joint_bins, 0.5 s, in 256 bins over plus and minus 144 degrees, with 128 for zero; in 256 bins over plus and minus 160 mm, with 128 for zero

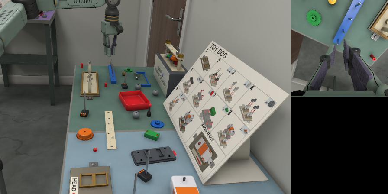R joints -96 110 88 79 71 96 62, 558 470 89, 0 0 -100, -72 -70 0, 18. Torso joints 543. Base. Camera 814 -733 497, -5 89 -46, 99 10 10

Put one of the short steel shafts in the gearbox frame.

128 128 129 127 128 128 127 38 128 128 128 128
